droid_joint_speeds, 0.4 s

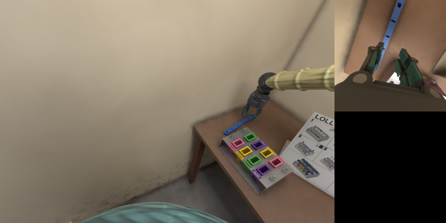R joints 109 21 37 76 126 52 62, 896 -174 114, 2 3 -100, -48 -88 -3, 42. Torso joints 728. Base. Camera 126 30 779, 66 26 -71, 37 -93 0

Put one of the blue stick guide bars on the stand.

[-0.10, -0.12, -0.02, -0.13, 0.04, 0.02, 0.21, 0.63, 0.000, 0.000, 0.000, 0.000]
